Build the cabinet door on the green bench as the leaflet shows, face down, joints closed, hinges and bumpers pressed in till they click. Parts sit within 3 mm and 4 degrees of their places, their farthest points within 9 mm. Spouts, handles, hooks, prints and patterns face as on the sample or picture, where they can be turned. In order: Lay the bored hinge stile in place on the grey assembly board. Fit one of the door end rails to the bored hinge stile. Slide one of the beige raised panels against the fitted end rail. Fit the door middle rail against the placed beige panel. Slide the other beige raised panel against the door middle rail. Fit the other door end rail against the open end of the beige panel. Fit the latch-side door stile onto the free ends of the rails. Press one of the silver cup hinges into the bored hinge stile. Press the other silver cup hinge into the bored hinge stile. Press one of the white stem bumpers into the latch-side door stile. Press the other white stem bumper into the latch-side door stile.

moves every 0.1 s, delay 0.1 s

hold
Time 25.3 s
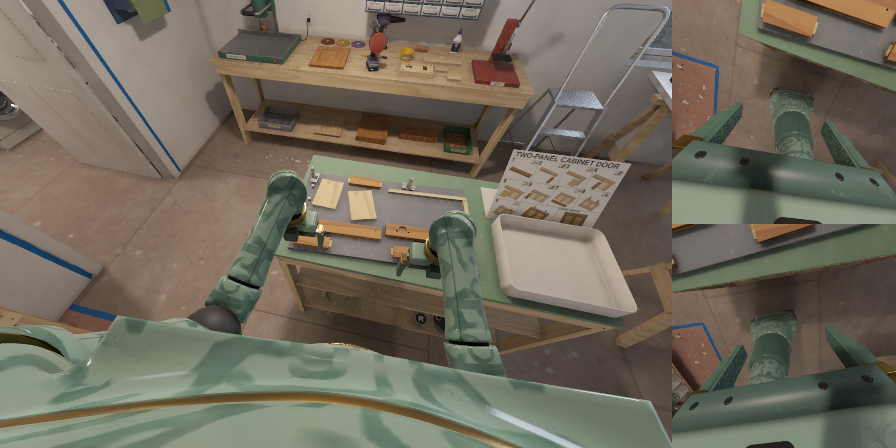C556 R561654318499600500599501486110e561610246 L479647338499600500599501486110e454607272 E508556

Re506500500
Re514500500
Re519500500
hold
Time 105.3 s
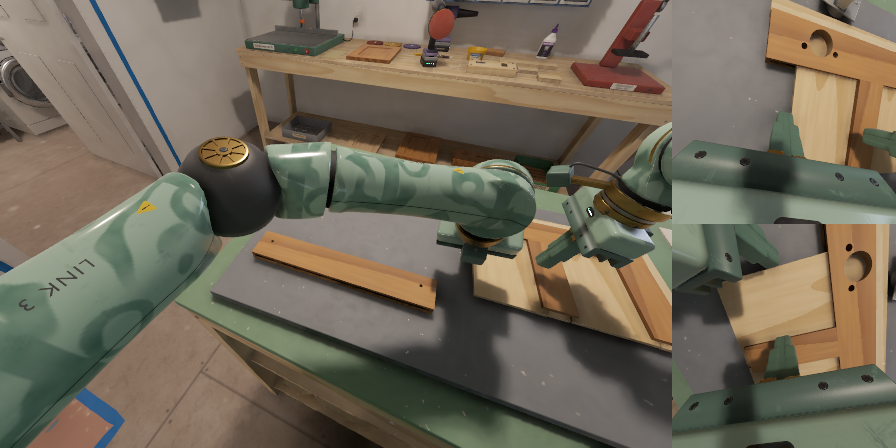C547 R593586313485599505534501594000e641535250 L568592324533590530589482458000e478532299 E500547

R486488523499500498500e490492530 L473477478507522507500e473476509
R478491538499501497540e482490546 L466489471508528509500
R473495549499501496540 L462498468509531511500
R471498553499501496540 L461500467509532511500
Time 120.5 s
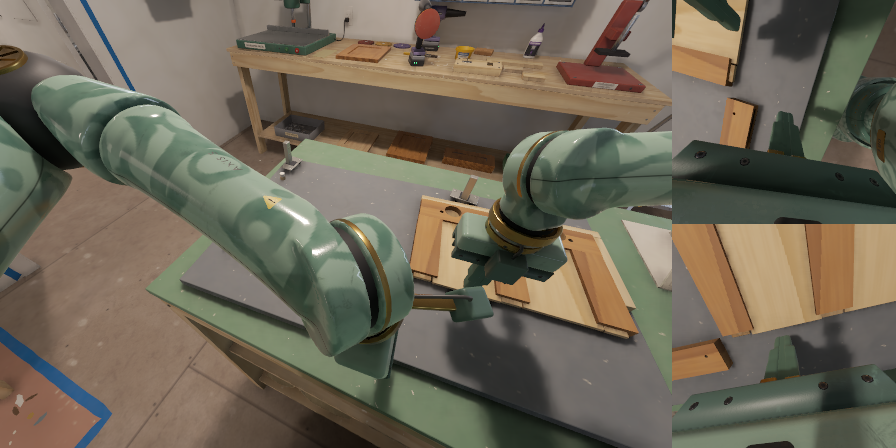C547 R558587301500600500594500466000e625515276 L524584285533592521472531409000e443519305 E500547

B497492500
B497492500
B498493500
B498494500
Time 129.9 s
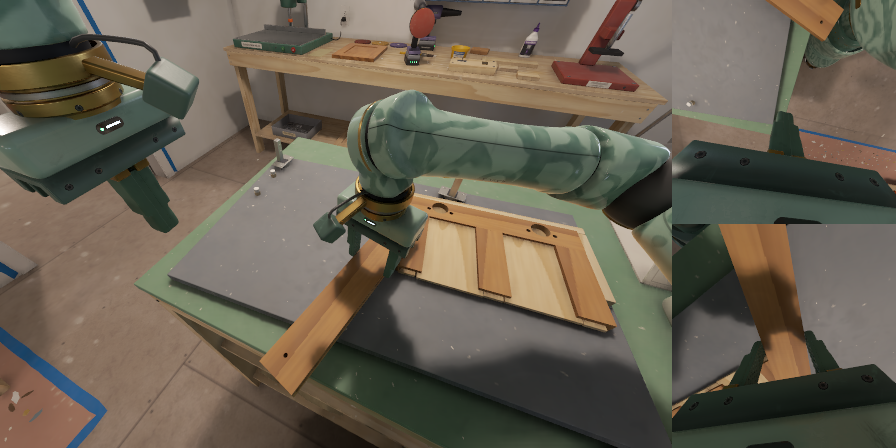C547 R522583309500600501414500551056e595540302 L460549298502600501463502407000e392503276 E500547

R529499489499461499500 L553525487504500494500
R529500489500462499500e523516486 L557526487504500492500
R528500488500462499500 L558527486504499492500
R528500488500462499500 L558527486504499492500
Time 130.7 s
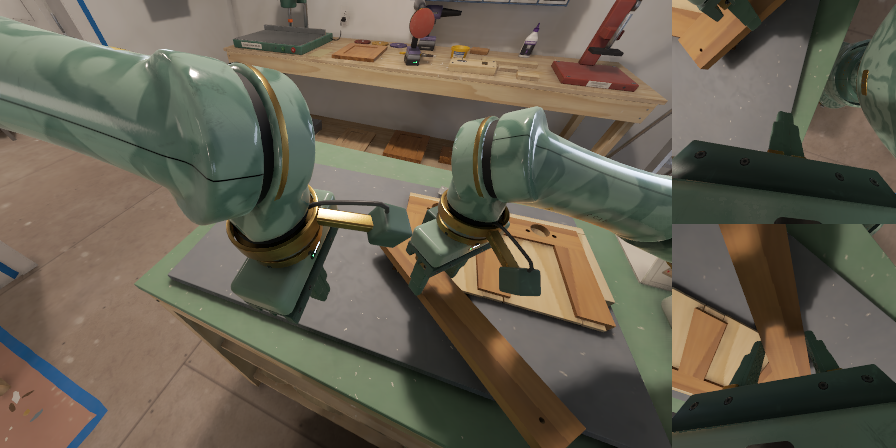C547 R545583300500600500417500444056e616549288 L506571288520597513467520408000e429509300 E500547

R527499489500463499500e523499478 L558527486504499492500e559517512
R524499490499466499500e521501478 L556528487505499492500e558520509
R519499492499473499500e516501483 L544534489504499494500
R513499494500482499500e510499488 L530538493503499495500
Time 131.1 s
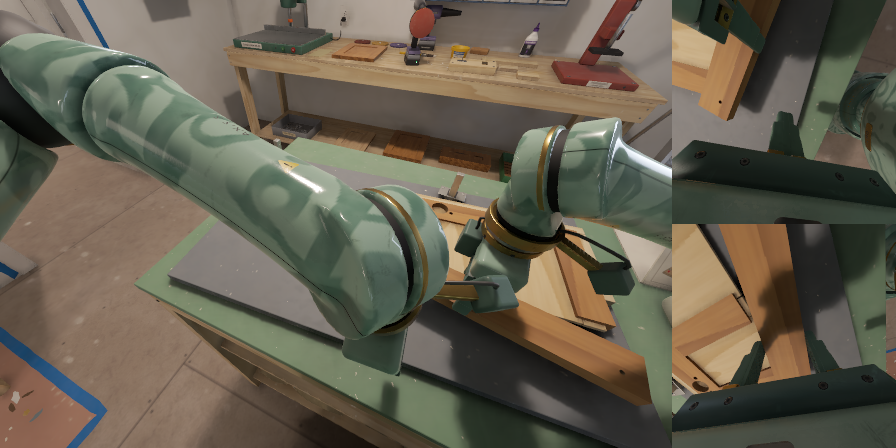C547 R556584296500600500455500410056e624550280 L529583283530593519470528409000e452517304 E500547

R507502497500491499500e507498493 L515535497
R502504499e502499497 L505527499
R500504499e501500499 L500520500
R499502499 L499514500
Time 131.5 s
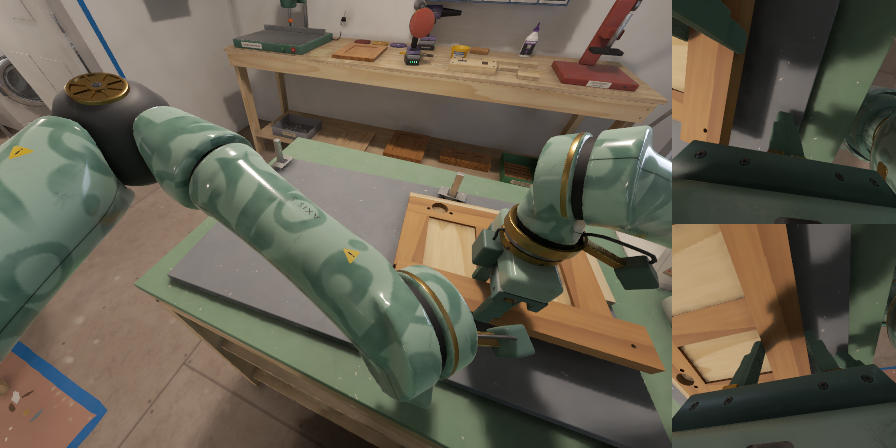C547 R559585295500600500467500406056e626550277 L535595281532592521472530409000e458525305 E500547

R500498499 L500501499500500500510
L500500499500500500505
hold
hold
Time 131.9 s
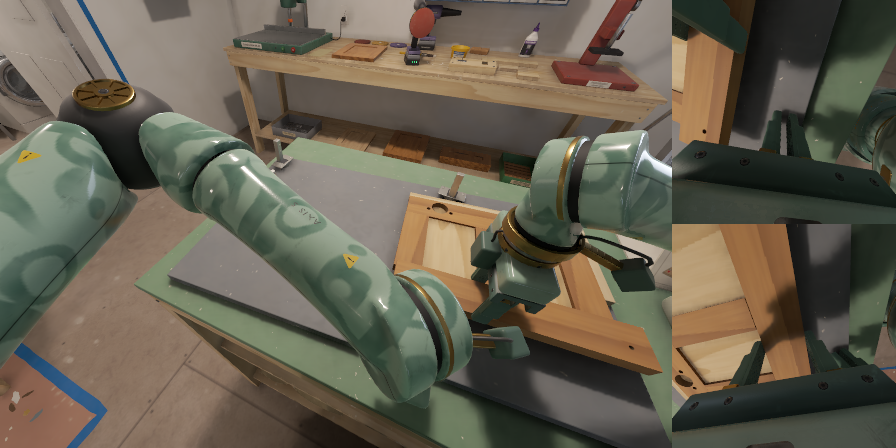C547 R559585295500600500466500406056e626549277 L535595281532592521472531409000e458525305 E500547

L500500500
L500501500
L500503500
L500505500
L500508500
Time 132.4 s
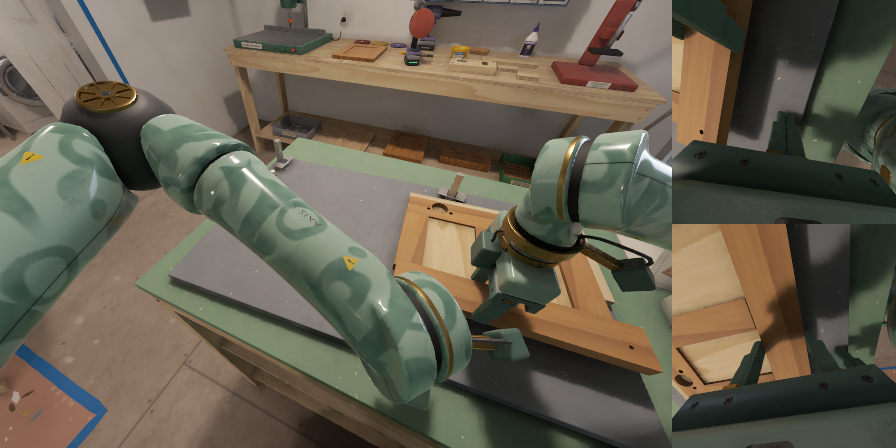C547 R559585295500600500466500406056e626549278 L535596281533592521472531409000e458525305 E500547

L500509500
hold
hold
R500505501
R500511501499499500500
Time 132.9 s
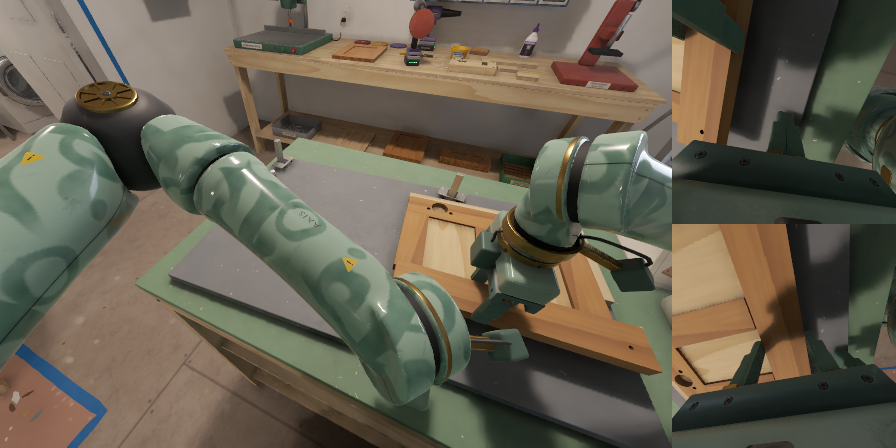C547 R559585295500600500466500406056e626550278 L535596281533592521472531409000e458525305 E500547

R500515501
R500515501
R500514501
R500512501
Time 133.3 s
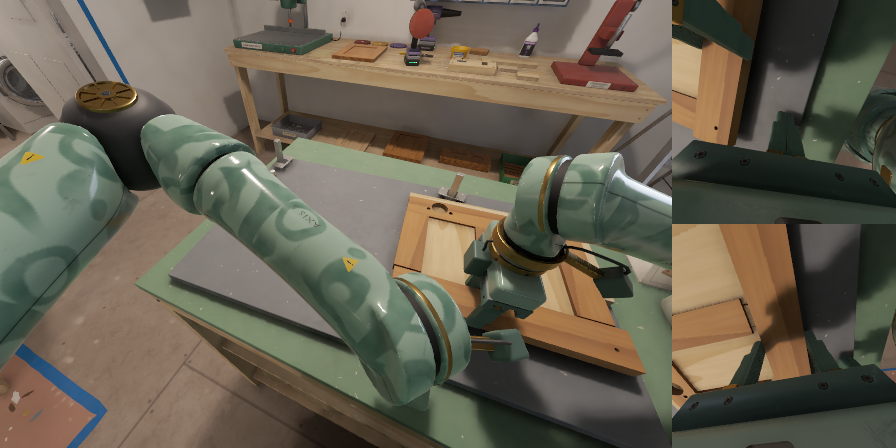C547 R558591296500600499467499406056e626555276 L535596281533592521472531409000e458525305 E500547

R501507501
R501502502
R502502505
R503502508
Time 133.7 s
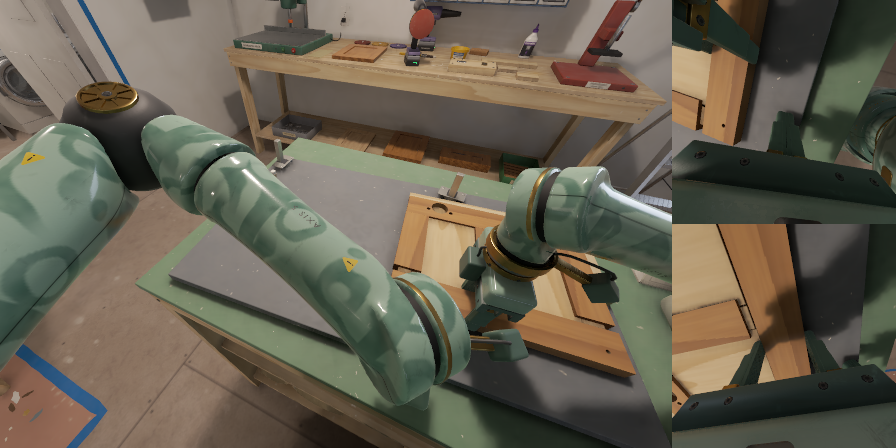C547 R558593296500600499467499406056e626556276 L535596281533592522472531409000e458525306 E500547

R504502510501499499500
R505502510502498499500
R505502512503497499500
R506501513504497498500
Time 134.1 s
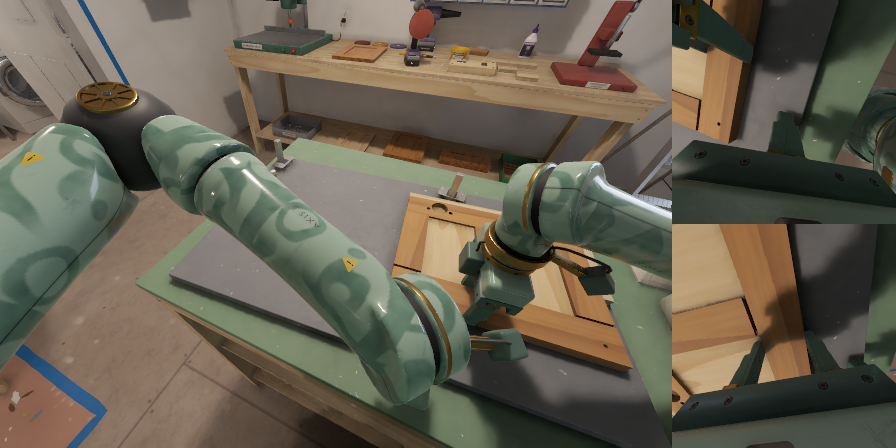C547 R559593299500600499468499405056e626557276 L536596282533592522472532409000e458526306 E500547

hold
R505501510
hold
hold
R503501506502499499500 L500503501
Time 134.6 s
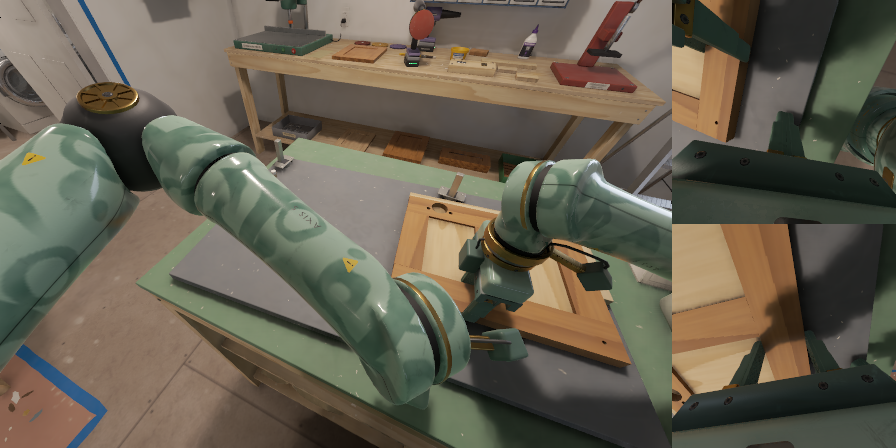C547 R560594300500600499468499405056e626557277 L536596282533592522472532409000e458526306 E500547

R502501503501500500510 L500493501
R502500503501501500509 L500475500
R501499502 L500457500
R500491499 L500449499
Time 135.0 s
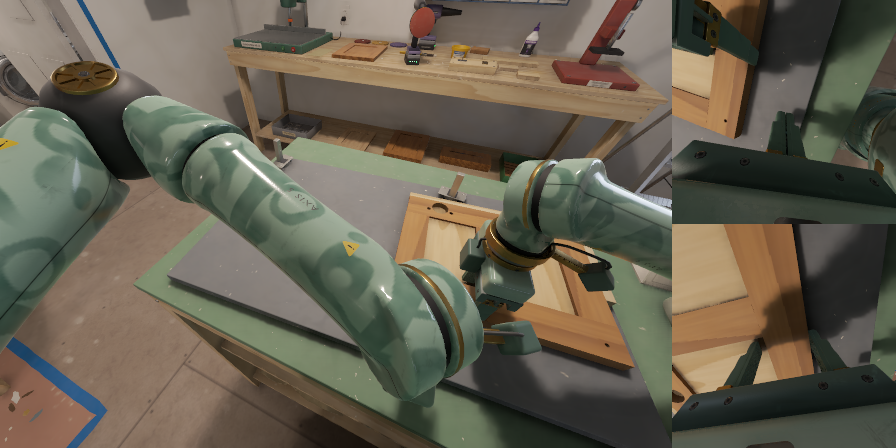C547 R560593299500600499467499406066e626556275 L535586281533592521472531409000e456518304 E500547

R500483502501501500500 L500451498
R502471510500507500500 L500463499
R505464520500516500500 L500476500
R508470533500525500500 L500489500
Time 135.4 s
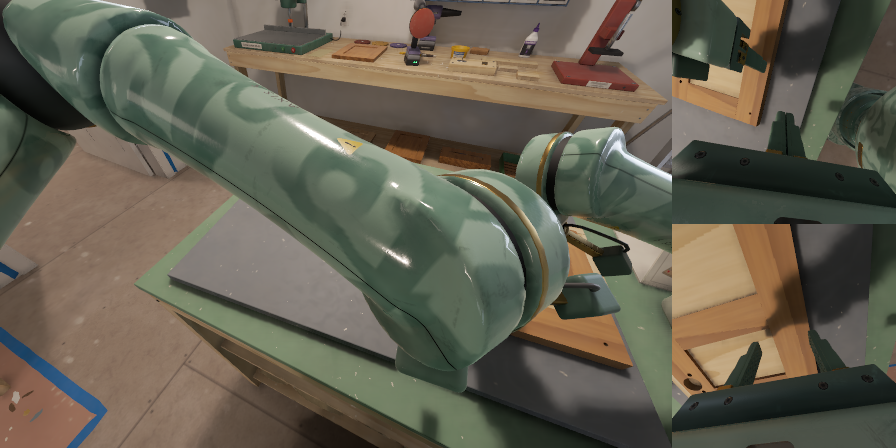C547 R561583304500600500457500410065e626548278 L535570281532592521472531409000e454507301 E500547

R510482542500532500466
R511491546500535501500e491493511
R511494546500536500500
R511495546500537500500
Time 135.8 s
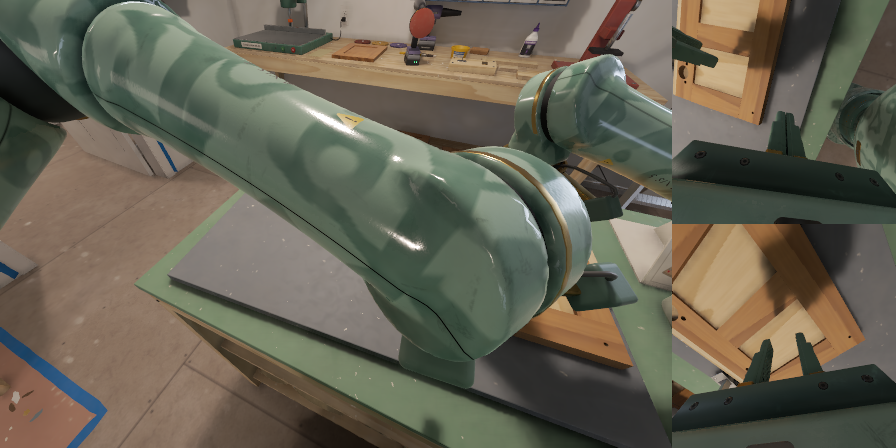C547 R565577322500600499420499440031e622542283 L535569281532592521472531409000e453506300 E500547

R510495547501537500500
R510496547501536500500
R511496547501536500500
R511496547501536500500
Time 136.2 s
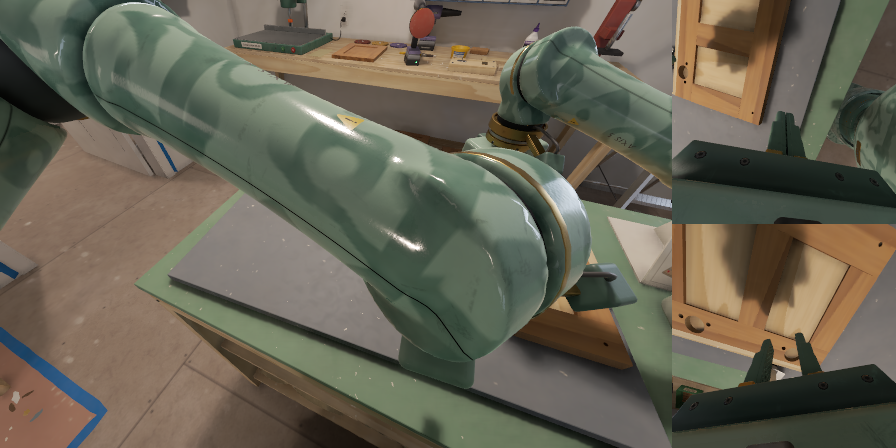C547 R569575342499600499401499488031e616538289 L535570281532592521472531409000e454506300 E500547

R511496547501536499500
R511496545501535499500
R509496542501533499500
R507497532501526500500
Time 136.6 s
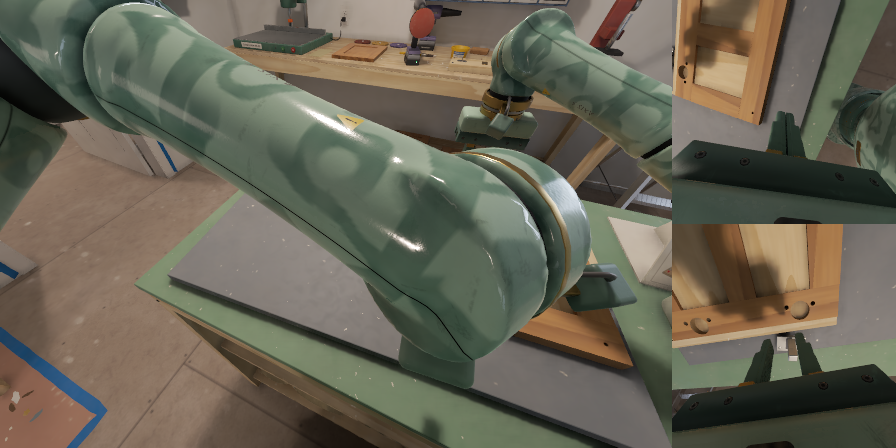C547 R573573361499600499407500538031e604534297 L535570281532592521472531409000e454506300 E500547

R505499522501517500500
R503501511501508499500
R500502504501503499500
hold
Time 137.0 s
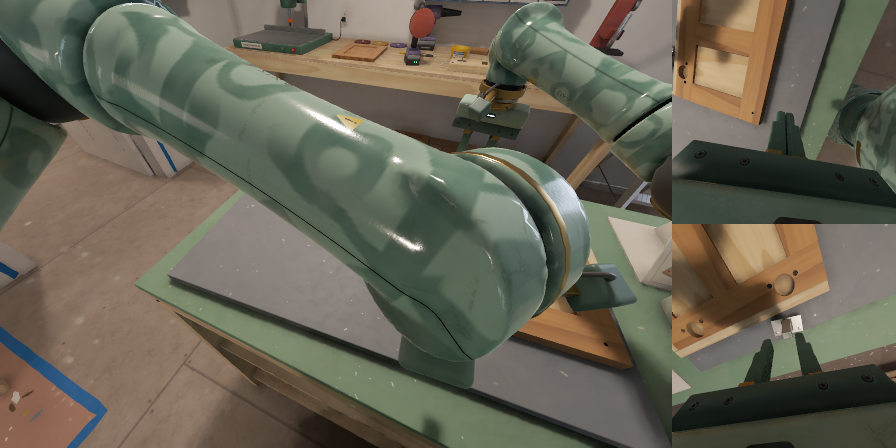C547 R575573367500600499415500552031e599533300 L535570281532592521472531409000e454506300 E500547

R500501499
hold
hold
R498505501
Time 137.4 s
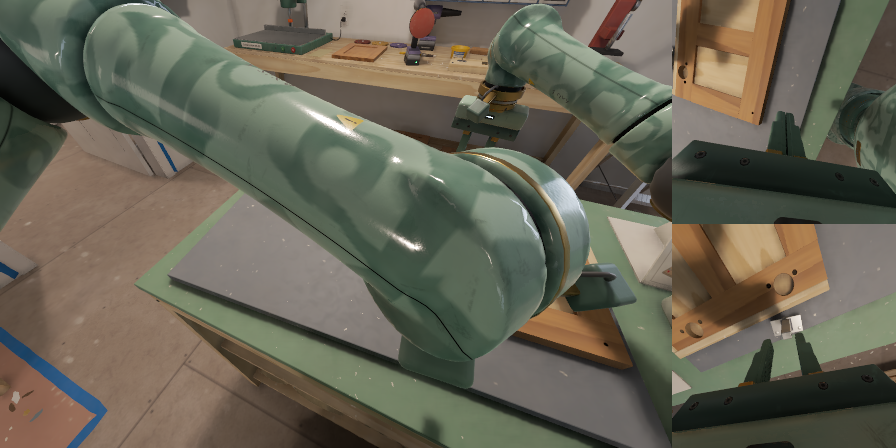C547 R575574367500600500415500552031e599533300 L535570281532592521472531409000e453506300 E500547

R497511502
R498515502
R499516501
R500516499
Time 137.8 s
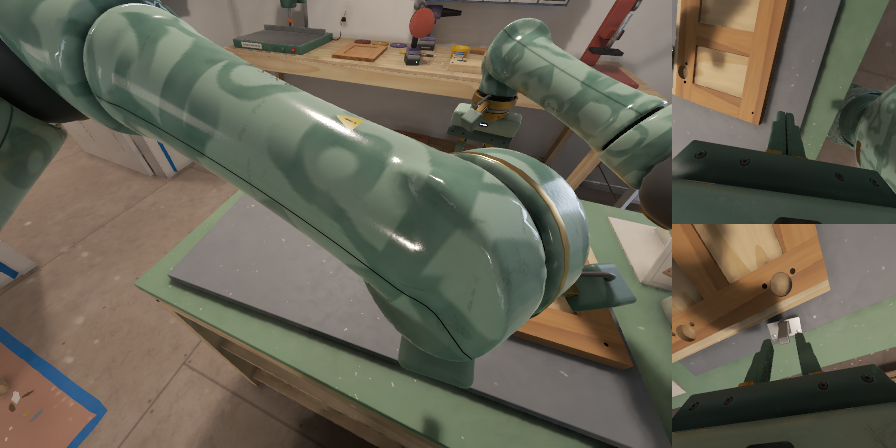C547 R574579367500600500415500552031e598537300 L535570281532592521472531409000e453506300 E500547

R500516499
R500516499
R500516500
R500516499
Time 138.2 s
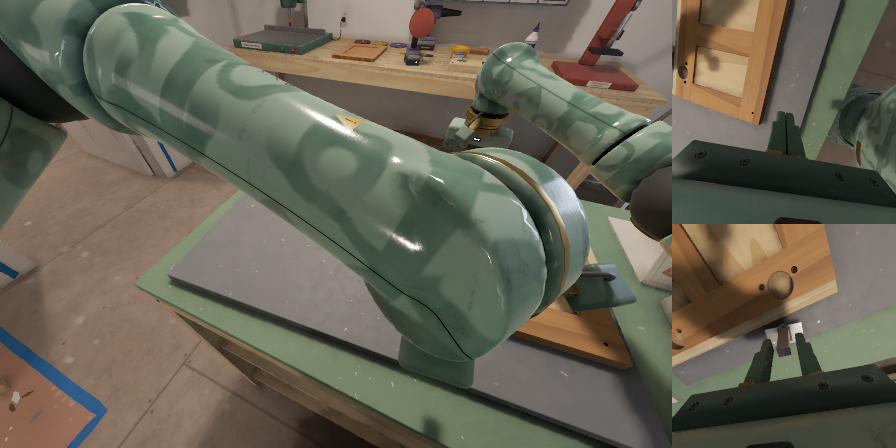C547 R574586367500600500415500552031e599541300 L535570281532592521472531409000e453506300 E500547

R500515499
R500514499
R500512500
R500507500
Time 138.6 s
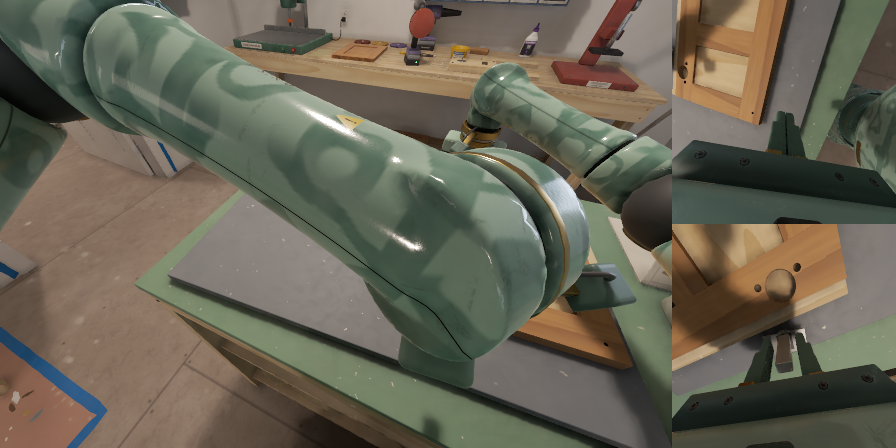C547 R574592367500600500415500552031e599544300 L535570281532592521472531409000e453506300 E500547

hold
hold
R499499499500500500469
hold
hold
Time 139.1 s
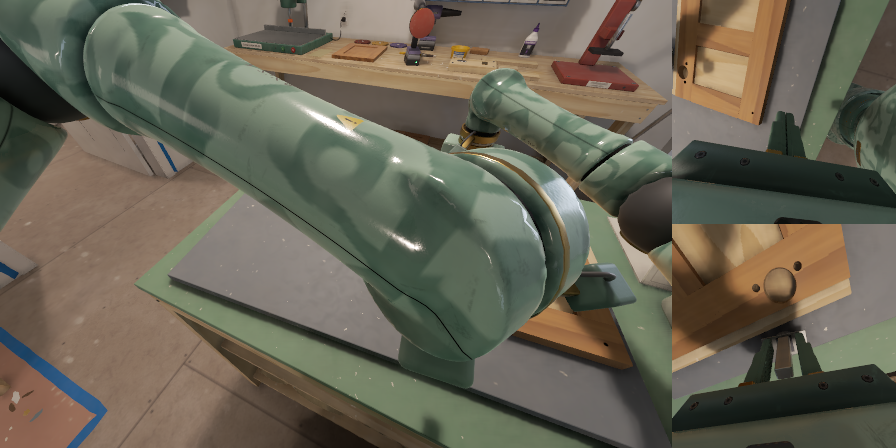C547 R574593367500600500415500552018e599544300 L535570281532592521472531409000e453506300 E500547

hold
hold
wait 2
R500491500
R501482499500502500500
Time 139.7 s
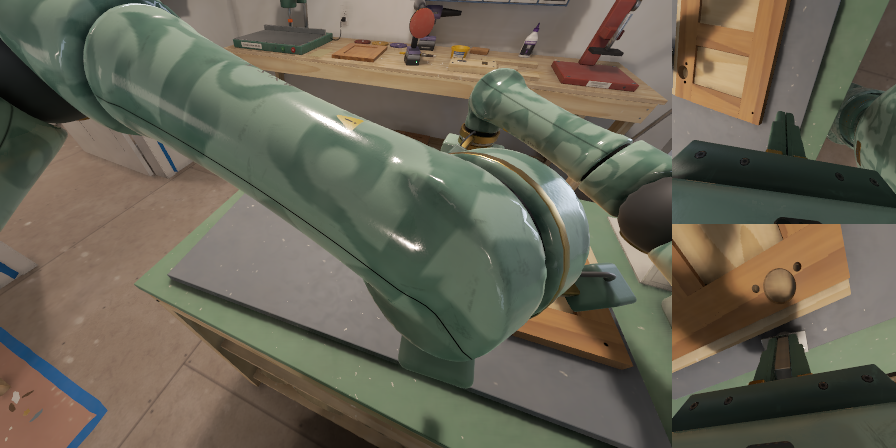C547 R574592367500600500415500552015e599544300 L535570281532592521472531409000e453506300 E500547

R505470496501510500500
R509465492500520500500 L500499499
R513474489500529500500
R514488488500534500500
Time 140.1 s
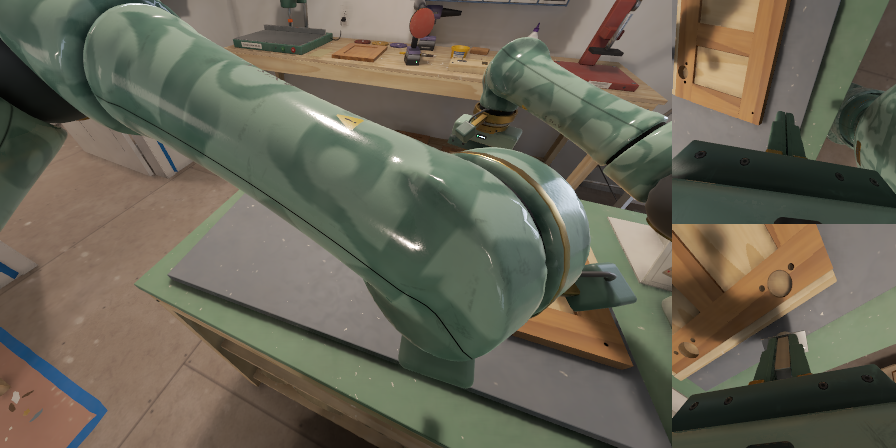C547 R577581365500600500430500572015e603537298 L535569281532592521472531409000e454506301 E500547

R516497488500536500500
R516498487500537501500
R516499487500537500500
R516499487500537500500
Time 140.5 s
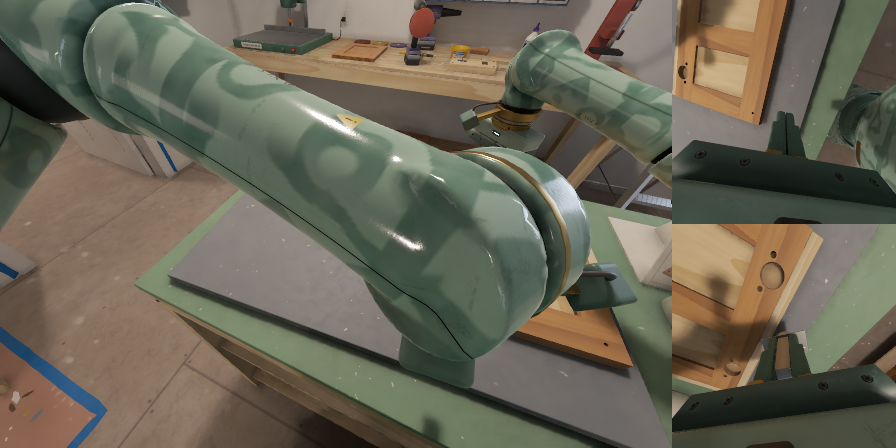C547 R584580360500600501476499597015e611535293 L535569281532592521472531409000e453506300 E500547

R516499487500537500500
R516499487500537501500
R516499487500537501500
R515499487500537501500
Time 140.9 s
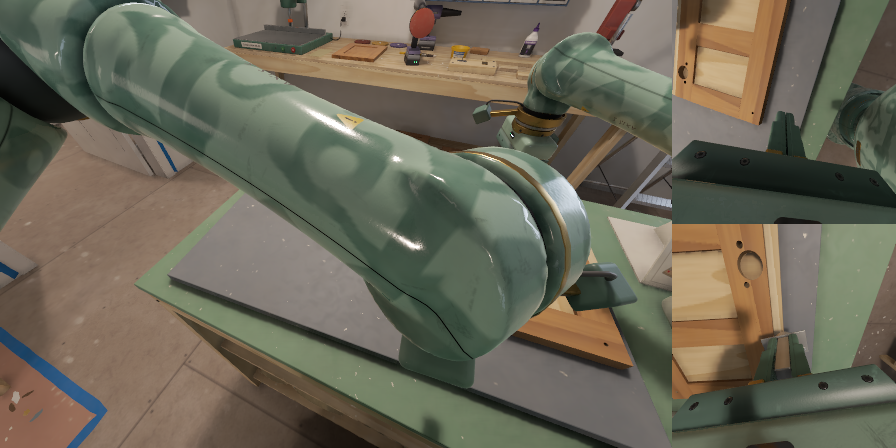C547 R591580355500600501529499596015e618532287 L535569281532592521472531409000e453506300 E500547

R515499487500537500500
R515499487500537500500
R516499487500537500500
R516499488500537501500
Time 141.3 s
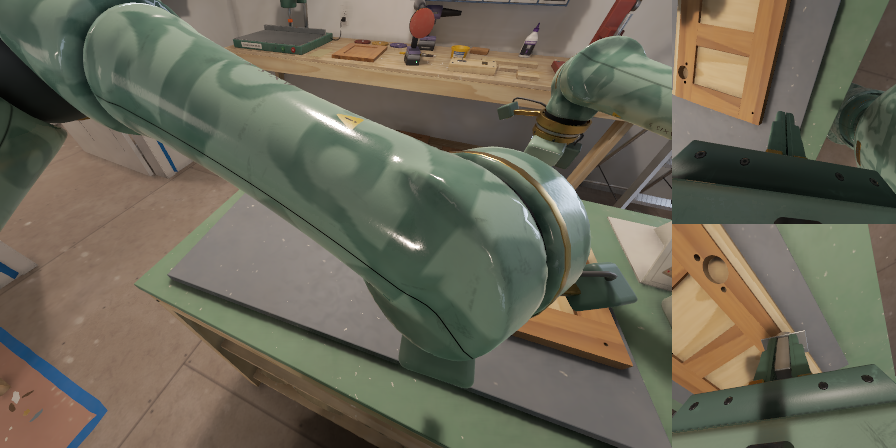C547 R597580350500600501574499567015e623530282 L535569281532592521472531409000e453506300 E500547

R516499487500537501500
R516499487500537500500e510492487
R515499487500536500500e509492488
R515499487500536500500
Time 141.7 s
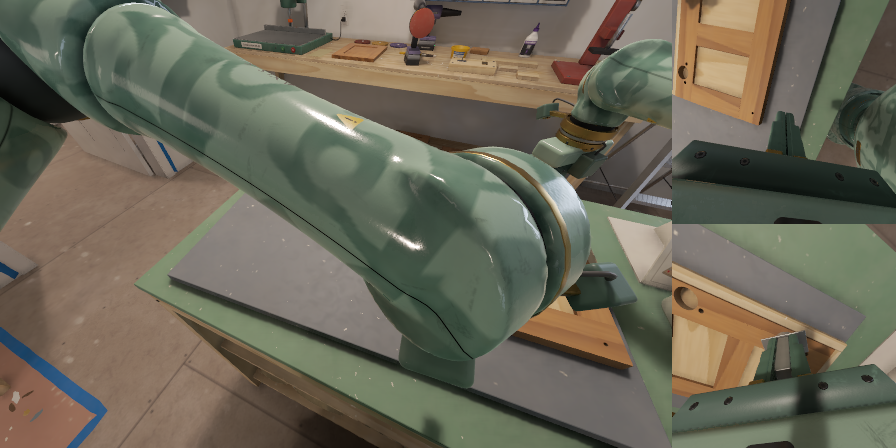C547 R604580345500600501598500520015e628528276 L535569281532592521472531409000e453506300 E500547

R515499488500535501500
R514499489500533501500
R511499491500526500500
R507499493500518500500
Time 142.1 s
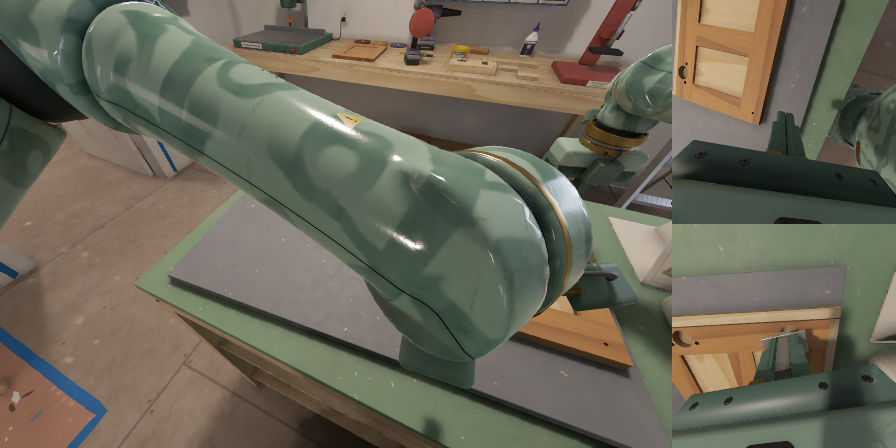C547 R609580340500600501597500474015e631527271 L535569281532592521472531409000e453506300 E500547

R504502496499509500500
R501505499
R500504500
R499502500
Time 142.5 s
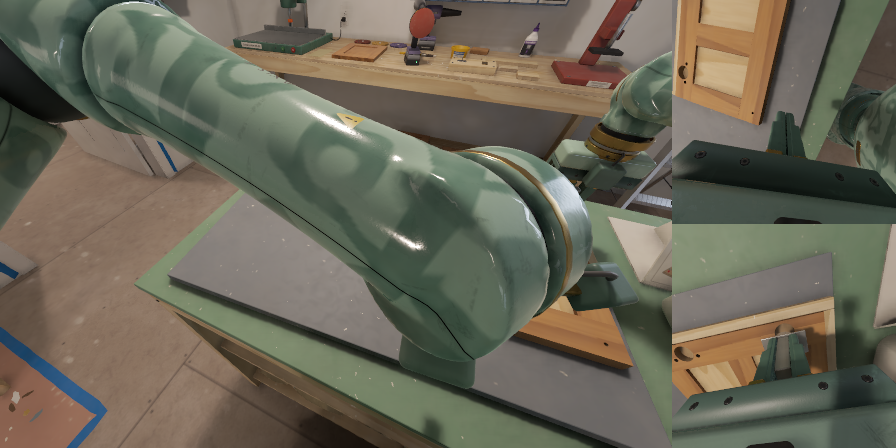C547 R611581339500600499594500467015e632527270 L535569281532592521472531409000e453506300 E500547

R500500499501500500500
R500500499
hold
hold
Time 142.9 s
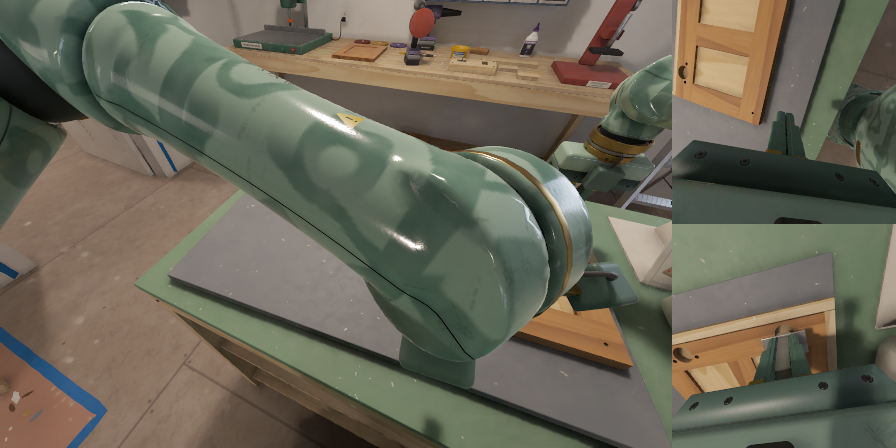C547 R611582339500600500594500467015e632527270 L535569281532592521472531409000e453506300 E500547

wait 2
R500504500
R500510501
R500513501499500500500
R500513500
